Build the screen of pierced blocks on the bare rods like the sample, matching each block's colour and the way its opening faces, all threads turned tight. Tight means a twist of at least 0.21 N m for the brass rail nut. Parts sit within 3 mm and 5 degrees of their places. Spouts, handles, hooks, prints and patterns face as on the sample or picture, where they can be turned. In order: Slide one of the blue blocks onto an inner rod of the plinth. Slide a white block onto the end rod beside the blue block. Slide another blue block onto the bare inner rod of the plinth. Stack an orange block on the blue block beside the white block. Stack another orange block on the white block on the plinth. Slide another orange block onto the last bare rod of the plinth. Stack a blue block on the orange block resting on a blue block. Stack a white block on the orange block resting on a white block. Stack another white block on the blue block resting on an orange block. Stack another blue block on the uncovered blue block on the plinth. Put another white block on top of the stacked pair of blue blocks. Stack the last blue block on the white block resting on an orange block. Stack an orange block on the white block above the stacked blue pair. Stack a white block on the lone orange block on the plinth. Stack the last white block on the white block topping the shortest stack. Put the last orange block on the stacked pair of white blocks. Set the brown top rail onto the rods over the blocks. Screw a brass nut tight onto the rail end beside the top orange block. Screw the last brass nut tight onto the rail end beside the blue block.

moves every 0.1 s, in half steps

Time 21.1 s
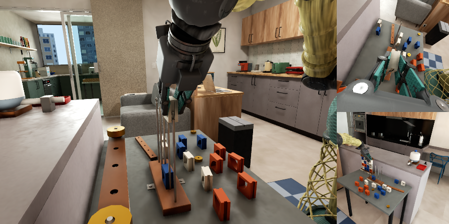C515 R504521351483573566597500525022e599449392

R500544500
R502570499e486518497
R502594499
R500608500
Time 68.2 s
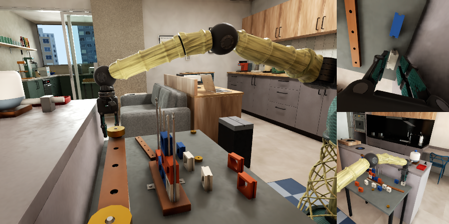C515 R438568440500600500403499475032e555480444

hold
R502518499
R502534499
R502540499
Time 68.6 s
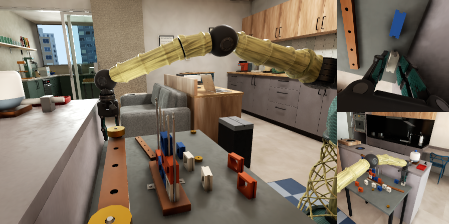C515 R438573440500600500403500475032e554482443

R499532498500500500481
R502516499
R502506499
hold
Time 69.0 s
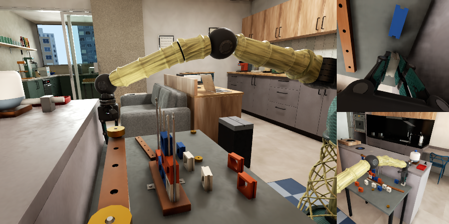C515 R438576440500600500403500475022e554484443

R502498499
R502490499
R503478498
R512462490
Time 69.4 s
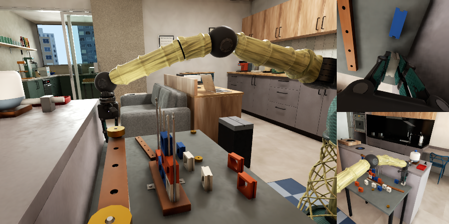C515 R439573439500600500403500475022e554483443

R526446478503500501500e526440474
R542424466e540416459
R554408455503502501500
R561400446503502501500
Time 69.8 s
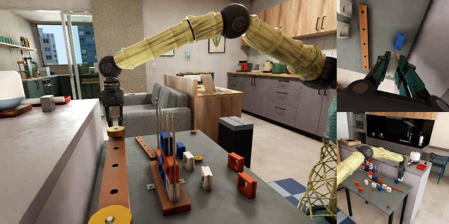C515 R448556431498600501403499475022e562466436

R565404441
R566416429
R568430418
R568444406499500498500
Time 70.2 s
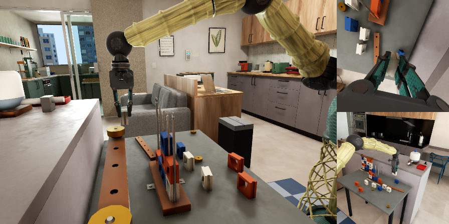C515 R462539416498600502403499476022e576448426

R567456397498500497500
R566468393498500497500
R563474392496500498500
R563468392
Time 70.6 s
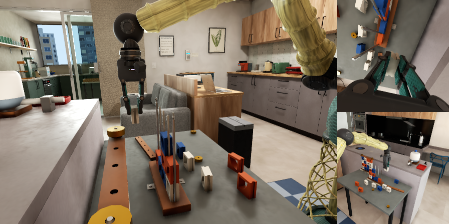C515 R476532393499600499403499476022e588440415

R564460397500498500500
R564450401504498500500
R562444405507500500500
R561438410508500502500
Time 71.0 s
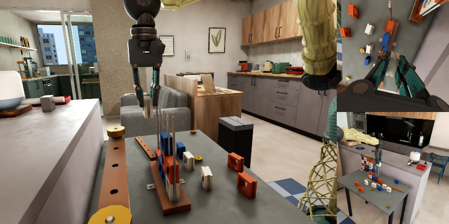C515 R489521371499600503403499475022e601436403

R560438416509500503500
R559450421508500502500
R555472431507500500500
R541492449504500500500e526492488
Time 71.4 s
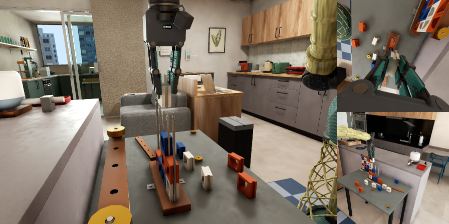C515 R501511355497600509403499475022e613434394

R526504471e511490502
R511506491500500500500e503492505
hold
hold
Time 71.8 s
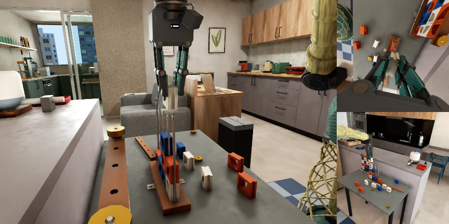C515 R504512353497599510403500475022e614433393

hold
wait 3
R501502502
hold
hold
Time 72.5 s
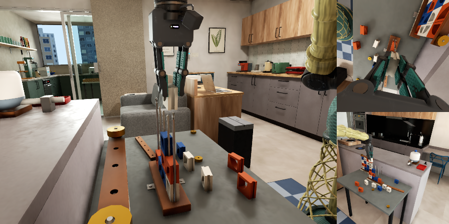C515 R504512353497599510403500475022e614433394

hold
R500512500
R498524501
R500530500
R500528500
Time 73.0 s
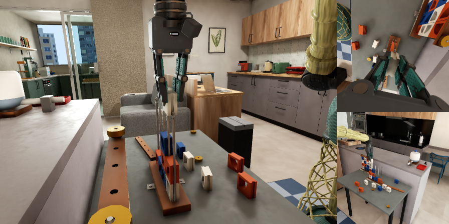C515 R503516353497599510403500475022e614434393

R502518499494500499500
R502510499489500498500
R501508502486500497500
R501514502486500497500
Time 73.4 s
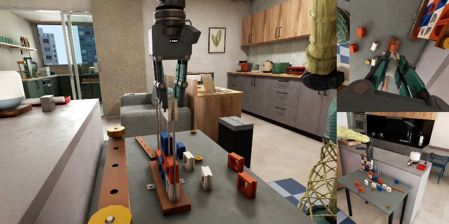C515 R503519353498600505403499475022e612433396

R501526502
R500542500497500499500
R502568499
R500590500
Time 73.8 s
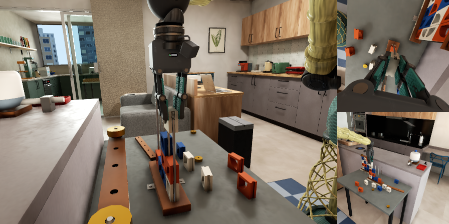C515 R503528354499600500403499475022e610434396

R500592500
R500580500
R501554502
R501532502500500500516
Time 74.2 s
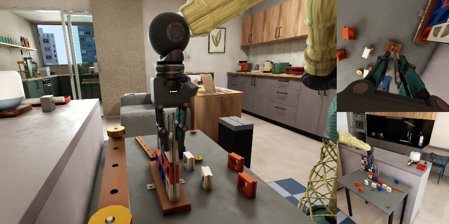C515 R503545354500600500403500475022e606440394

R501514502
hold
hold
R500498500
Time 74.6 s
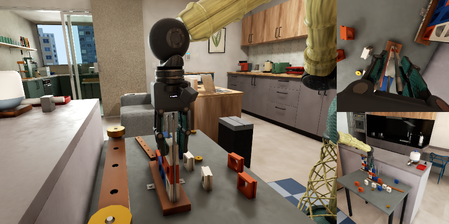C515 R503546354500600500403500475038e606440394

R500482500
R500458500
R502418499
R503392501
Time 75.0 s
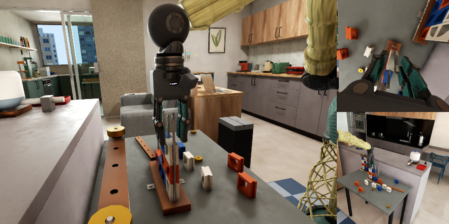C515 R503537354500600500403500475038e608437395

R507394503
R518420510500502500500
R536454519497502499500
R556486531494504499500
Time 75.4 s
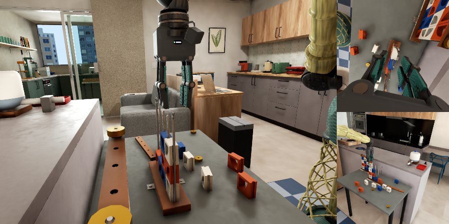C515 R507519356499600499403499476038e615428399

R562526536496506498500
R556562535497510499500e528470518
R542602528499514498500e502488518
R534620526501516497500e488508500
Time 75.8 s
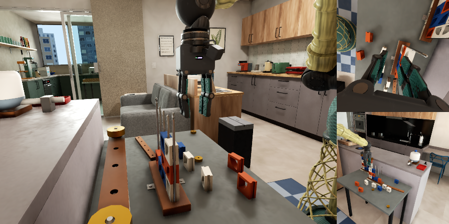C515 R519530363499600496401499483038e621422403

R532630524503516498500e489522479
R533626521506518501500
R532618520506514501500
R525606517503510501500
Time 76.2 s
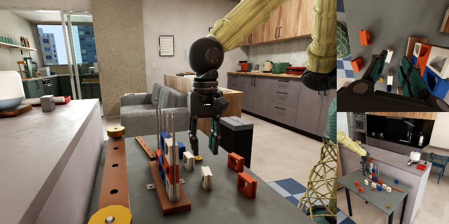C515 R525554367500600499400500494038e617429396

R515578512
R509544506
R504518502
hold
